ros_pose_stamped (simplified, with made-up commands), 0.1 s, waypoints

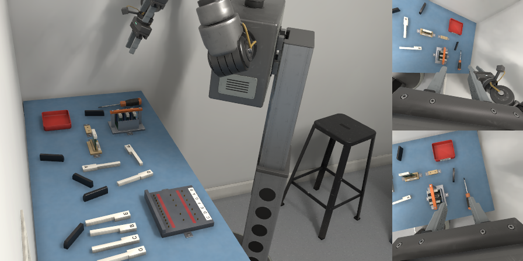R 554 -201 308, 37 17 -91, 59 -80 9, 48. L 427 -22 511, 49 -15 -86, 47 -78 40, 48. Base. Camera -78 1337 892, 17 -85 -50, -96 -25 9
right_pose: {position: {x: 0.5544, y: -0.2010, z: 0.3080}, orientation: {x: -0.926, y: -0.316, z: -0.207, w: 0.023}}
right_gripper: {position: 0.0482}
left_pose: {position: {x: 0.4270, y: -0.0222, z: 0.5106}, orientation: {x: 0.920, y: 0.292, z: 0.216, w: 0.150}}
left_gripper: {position: 0.0479}
base: {forward: 0.0000, left: 0.0000, turn_left: 0.000}

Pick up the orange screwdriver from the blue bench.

right_pose: {position: {x: 0.5542, y: -0.2014, z: 0.2655}, orientation: {x: -0.926, y: -0.315, z: -0.208, w: 0.022}}
left_pose: {position: {x: 0.4266, y: -0.0225, z: 0.4679}, orientation: {x: 0.921, y: 0.285, z: 0.218, w: 0.151}}
base: {forward: 0.0000, left: 0.0000, turn_left: -0.001}
